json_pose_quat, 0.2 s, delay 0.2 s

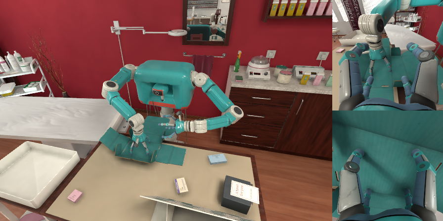R 491 -10 21, 0 0 -100, -46 -89 0, 126, tips 0 -70 123, 70 0 123, 0 70 124, -70 0 123. L 430 133 177, 7 -98 -18, -73 -17 66, 106, tips 0 60 123, 59 0 124, 0 -60 123, -60 0 123. Base. Camera 1163 422 817, -78 -29 -56, -32 95 -4
{"right": {"position": [0.491, -0.010, 0.021], "rotation": [0.001, 0.972, -0.236, -0.001], "gripper": 0.126, "thumb": [0.000, -0.070, 0.123], "index": [0.070, 0.000, 0.123], "middle": [0.000, 0.070, 0.124], "ring": [-0.070, 0.000, 0.123]}, "left": {"position": [0.430, 0.133, 0.177], "rotation": [0.575, 0.715, -0.286, 0.277], "gripper": 0.106, "thumb": [0.000, 0.060, 0.123], "index": [0.059, 0.000, 0.124], "middle": [0.000, -0.060, 0.123], "ring": [-0.060, 0.000, 0.123]}, "base": [0.000, 0.000, 0.000]}

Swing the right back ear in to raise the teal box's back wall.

{"right": {"position": [0.490, -0.011, 0.012], "rotation": [0.004, 0.972, -0.236, -0.005], "gripper": 0.111, "thumb": [0.000, -0.068, 0.123], "index": [0.066, 0.000, 0.124], "middle": [0.000, 0.067, 0.124], "ring": [-0.067, 0.000, 0.124]}, "left": {"position": [0.358, 0.120, 0.162], "rotation": [0.480, 0.615, -0.467, 0.415], "gripper": 0.107, "index": [0.059, 0.000, 0.123], "middle": [0.000, -0.061, 0.123]}}
